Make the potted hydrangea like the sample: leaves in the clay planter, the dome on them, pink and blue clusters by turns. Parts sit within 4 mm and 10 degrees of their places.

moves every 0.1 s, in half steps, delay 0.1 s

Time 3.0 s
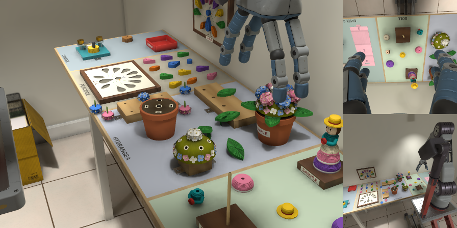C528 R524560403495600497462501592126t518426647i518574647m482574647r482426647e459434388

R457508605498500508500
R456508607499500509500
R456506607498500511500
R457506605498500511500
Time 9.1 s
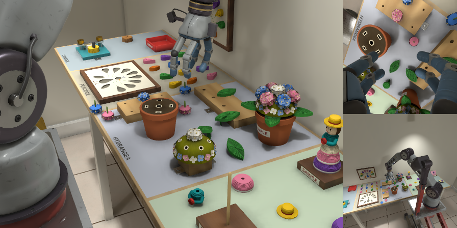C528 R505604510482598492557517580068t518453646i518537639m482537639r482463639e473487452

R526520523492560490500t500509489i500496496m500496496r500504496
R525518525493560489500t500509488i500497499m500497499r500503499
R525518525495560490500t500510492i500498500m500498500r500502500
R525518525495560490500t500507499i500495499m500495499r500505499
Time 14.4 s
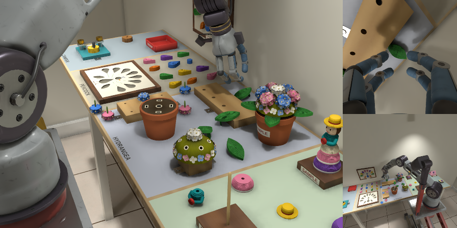C528 R540620539534593512536475590038t518471646i518525646m482525646r482475646e477508465

R509500501479438480500
R512502500479442480500
R518508502483456485500
R525514501487472490500
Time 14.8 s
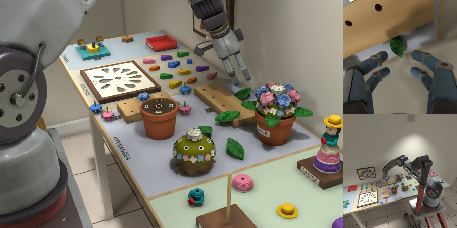C528 R542621539542590515488489599044t518470647i518530647m482530647r482470647e477507465

R525516501
R518514501
R509508501500500500500
hold
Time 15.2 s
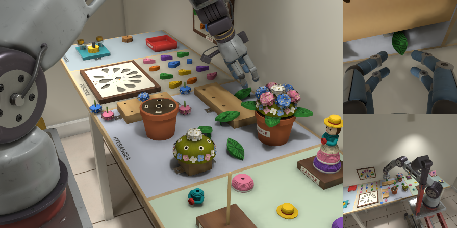C528 R547624539544589516476495597044t518470647i518530647m482530647r482470647e479511466

hold
R501510503501500498500
R501522505502500497500
R506536506502500497500
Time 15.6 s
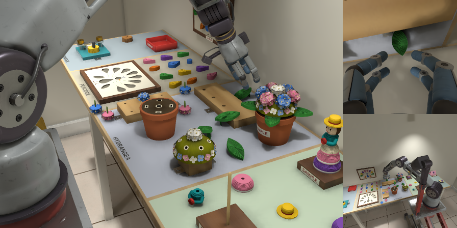C528 R548625539544588516475495597044t518470647i518530647m482530647r482470647e479512466

R509540505502500497500
R510536503502500497500
R505522503
hold
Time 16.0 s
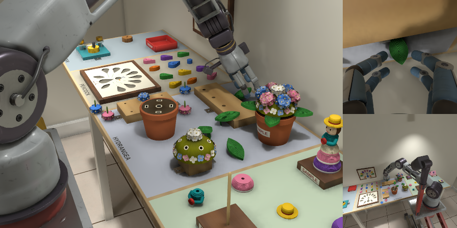C528 R549632541546587517475494597044t518470647i518530647m482530647r482470647e481518468

hold
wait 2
Rt500502500i500498500m500498500r500502500
Rt500506500i500495500m500495500r500505500
hold
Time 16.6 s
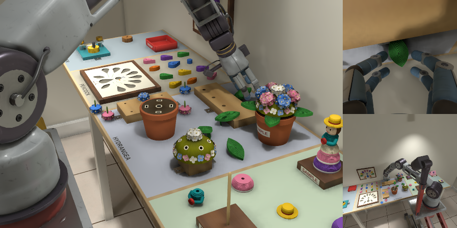C528 R549633541547587517475494597043t518470647i518529647m482529647r482471647e481519469

Rt500506500i500495500m500495500r500505500
Rt500501500i500499500m500499500r500501500
Rt500504499i500495499m500495499r500505499
hold
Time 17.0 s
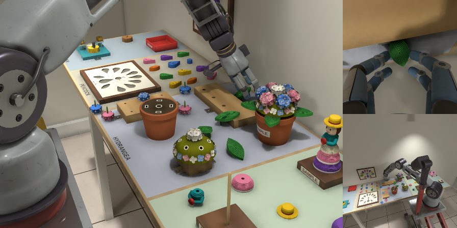C528 R549633541547587517475494597034t518476647i518526647m482524646r482476646e481519469

R500496500t500505499i500494499m500495499r500505499
R498488499i500494499
R493470496501506503500i500494499
R485454491505514508500
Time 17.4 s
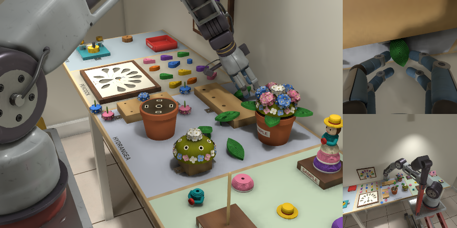C528 R549632541547587517475494597031t518477647i518524647m482520646r482480646e480518468

R464438478509530515500
R444430468513548522500t500504499i500494499m500498500r500502500
R431436460515562525500t500502499i500497499m500499500r500501500
R424448456514568527500t500498501i500502501m500503501r500497501
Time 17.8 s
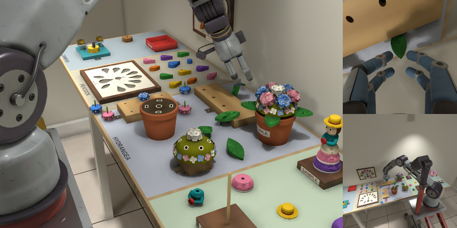C528 R542620536541590514498486599023t518481646i518519646m482519645r482481645e476505464

R422460455512574526500t500497501
R423468453510578525500
R423476453508578526500
R422480455504580524500i500501500
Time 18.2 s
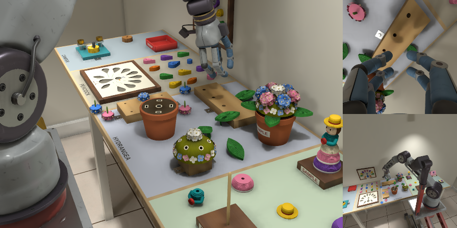C528 R525611526528596505552481583026t518479647i518521647m482521646r482479646e470493459

R420488454501580522500
R420492451497580520500
R418498450495578516500
R414502450493576515500
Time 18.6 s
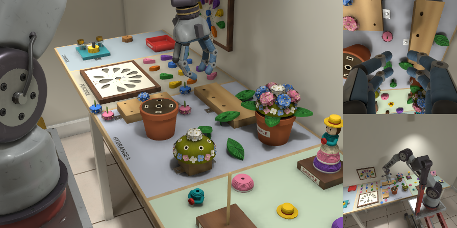C528 R508607516512599495592490539027t518479647i518522647m482522646r482478646e465485455

R414506450493568512500
R421512452490556508500
R439512463492538505500
R461508476495522504500
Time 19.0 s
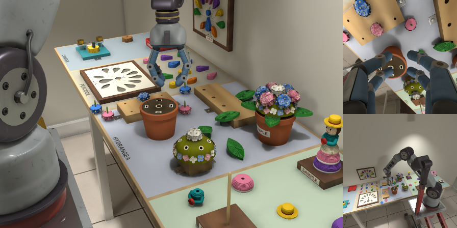C528 R489609505500599487599499490027t518479647i518522647m482522646r482478646e460480452

R483504490
R497502498499502502500
R500500500
hold
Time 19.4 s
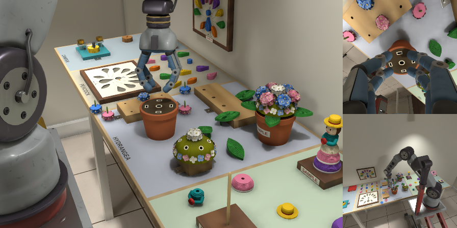C528 R484610502497599485598500480027t518479647i518522647m482522646r482478646e458479452

R502500501500498500500t500498500i500502500m500502500r500498500
R514502508501492498500t500495500i500505500m500505500r500495500
R529504518504482498500t500492500i500508500m500508500r500492500
R552510530507464497500
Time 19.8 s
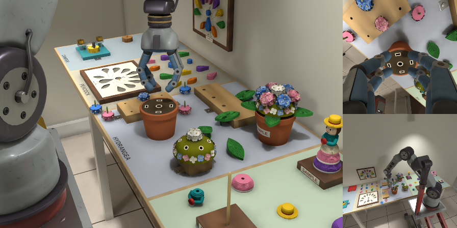C528 R486610503498599486599500484033t518475647i518524647m482524646r482476646e459480452

R569514540509444494500
R578516545510430492500
R576514544509420489500
R576516541507416485500
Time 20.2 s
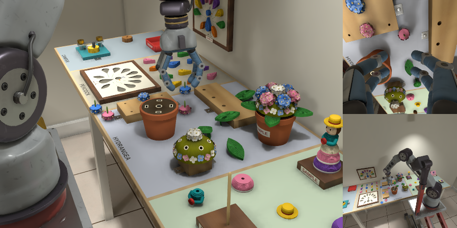C528 R501613512507599493596495528043t518470647i518530647m482530646r482470646e464485455

R571516541503416483500
R570516543500416481500
R569518540497414477500
R570518538494416475500
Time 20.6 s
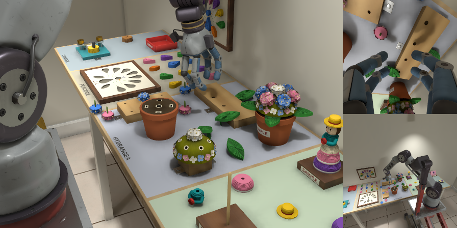C528 R517617521521598503559485579044t518470647i518530647m482530646r482470646e468491458

R569518540492418474500
R573518542489420472500
R574518543487422471500
R576520544484430472500
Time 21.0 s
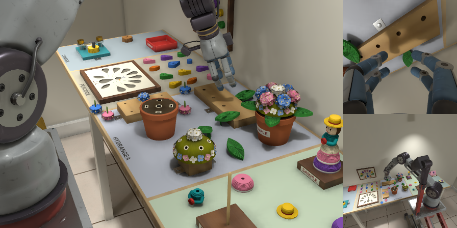C528 R533620530535593513500486599044t518470647i518530647m482530646r482470646e473498461

R574518543485442475500
R559514534490460482500
R540508522495476490500
R519504511499490495500
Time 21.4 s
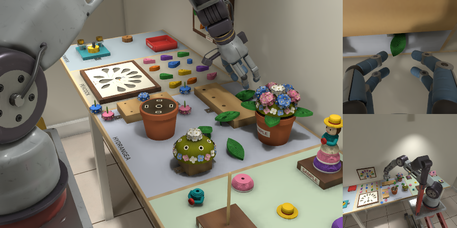C528 R547623538543588519461499592044t518470647i518530647m482530646r482470646e479508464

R505502503499498497500
hold
R500500500
R500502500t500499500i500501500m500501500r500499500
R501510494504502505500
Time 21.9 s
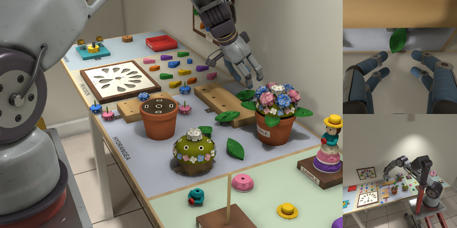C528 R549624539544587520459500591044t518470647i518530647m482530646r482470646e480510465

R505520489509504508500
R508534491510506511500
R508544498512508512500
R509538501
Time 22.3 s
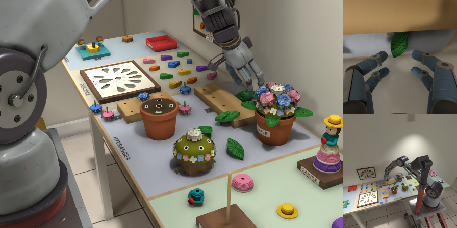C528 R550628538541588523462494592045t518469647i518531647m482531646r482469646e483512464

R503522502503502502500
R501510503
hold
hold
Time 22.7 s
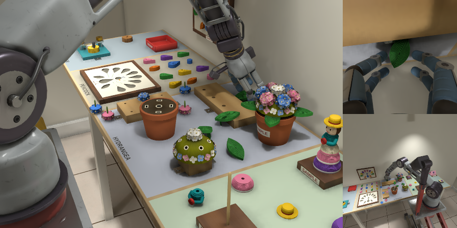C528 R551634538538589525464489593045t518469647i518531647m482531646r482469646e485516465

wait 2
R498500499t500502500i500498500m500499500r500501500
Rt500505500i500495500m500495500r500505500
R498500499t500506500
Rt500505500i500495500m500495500r500505500
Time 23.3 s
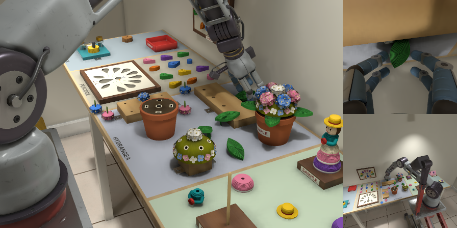C528 R550634538538589525464489593039t518472647i518528647m482528646r482472646e485516465

Rt500505500i500495500m500495500r500505500
Rt500501500i500499500m500499500r500501500
Rt500504499i500495499m500496499r500504499
R500498500
R500494500t500505498i500493498m500496499r500504499
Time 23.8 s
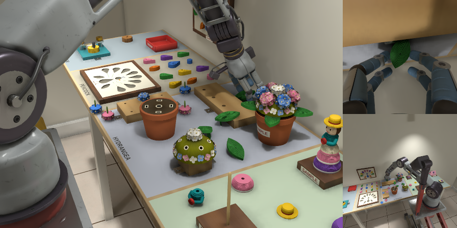C528 R550634538538589525464489593034t518476647i518526647m482524646r482476646e485516464

R502486501t500505499
R502476501m500498500r500502500
R503468499t500504499
R503472499
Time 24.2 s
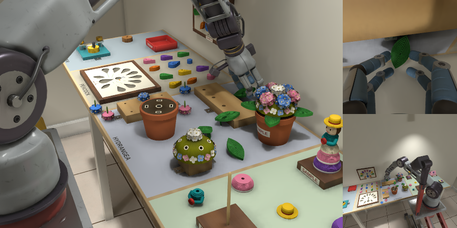C528 R551631538538589525464489593031t518477647i518524646m482520645r482480645e484514464

R502480501
hold
R500498500
hold
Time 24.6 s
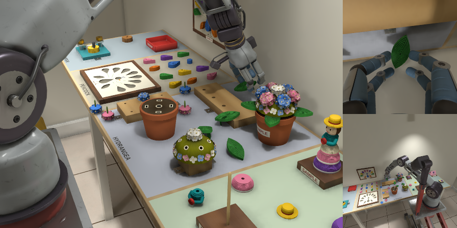C528 R551626538538589525464489593030t518478646i518524646m482520646r482480646e484511463

hold
R490488494501504503500
R475476487502512508500
R450458474505528515500
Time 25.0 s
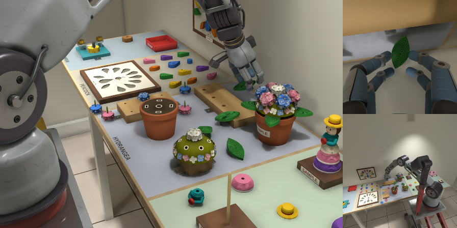C528 R549625537537589525467488594029t518478646i518523646m482520646r482480646e483510462

R431448463507542523500
R419442456508556529500
R417452452507566530500
R413462451505570531500
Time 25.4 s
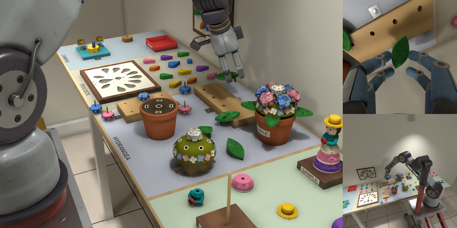C528 R534614529529594519503479598029t518478646i518523646m482520646r482480646e477496458

R411472450504574533500
R411480450500576531500
R409486449497576528500
R407494448493574526500
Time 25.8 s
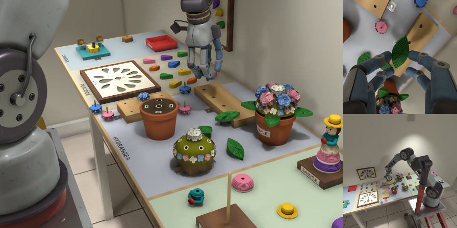C528 R515608518515598509558484580029t518478646i518523646m482520646r482480646e469485452

R406500447493572524500
R406508447491566518500
R411512450491556515500
R432512461493538512500
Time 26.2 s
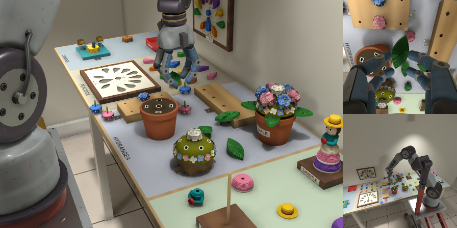C528 R494609506502600500591498541028t518478646i518523646m482520646r482480646e462479449

R458508477496520507500
R481504489498508503500
R493502496
hold
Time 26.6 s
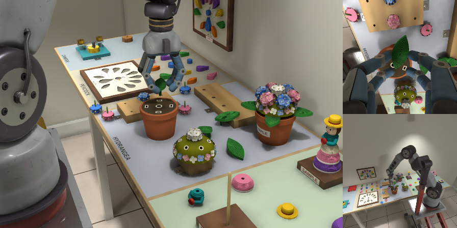C528 R486611502498600497596503528028t518478646i518522646m482520646r482480646e459477448

hold
R498502503501500503500
R497506505
R497508505501500505500
R497508501
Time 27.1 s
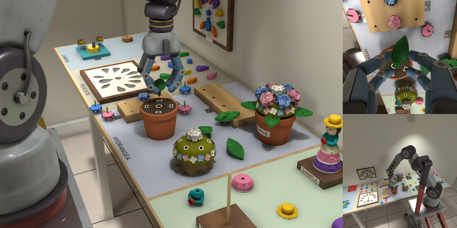C528 R485611502496600497596504528028t518478646i518522646m482520646r482480646e459477449

R499510497
R500512496
R502510497
hold
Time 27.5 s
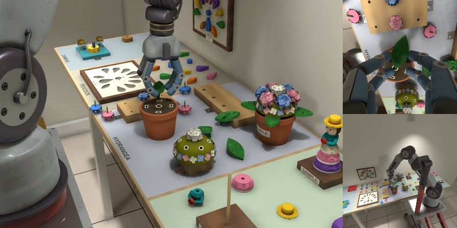C528 R485613502494600498596506528028t518478646i518522646m482520646r482480646e461478450

hold
hold
R498506499
R498512499
R500514500
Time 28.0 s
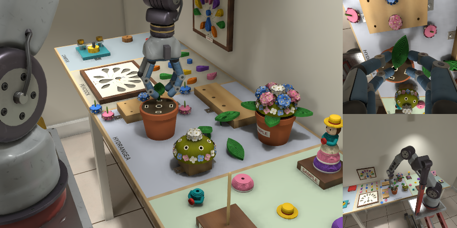C528 R485614502494600498596506528028t518478646i518522646m482520646r482480646e461479450

R501514498
Rt500504500m500499500r500501500
R500502500
hold
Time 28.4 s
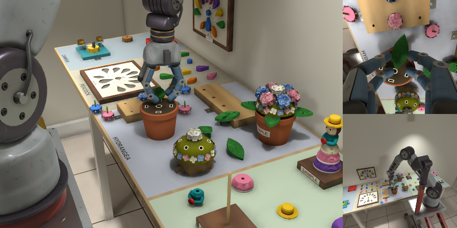C528 R485617502494600498596506528027t518479646i518522646m482519646r482481646e462480451

Rt500503499i500496500
Rt500502499i500497500
Rt500501500i500499500
Rt500499500i500500499m500501500r500499500
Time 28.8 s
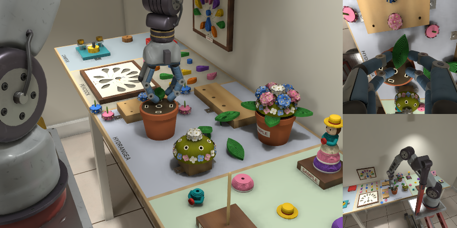C528 R485617502494600498596506528027t518480647i518522647m482519645r482481645e461480451

Ri500501499
Rt500499500m500502500r500498500
Rt500499500i500501500m500502500r500498500
Rt500496500i500503500m500504500r500496500
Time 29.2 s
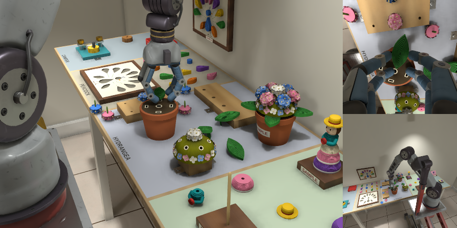C528 R485617502494600498596506528029t518478647i518524646m482520646r482480646e461480451

Rt500492500i500507501m500507501r500493501
Ri500507501m500508501r500492501
Rt500496500
Ri500501500
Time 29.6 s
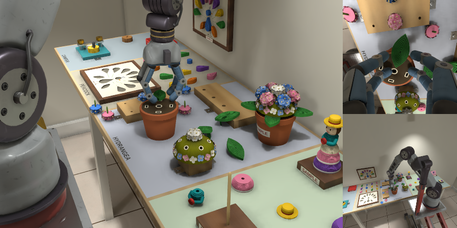C528 R485617502494600498596506528042t518471647i518529647m482526646r482474646e461480451

Ri500499500m500502500r500498500
hold
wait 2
R500492500
R500482500
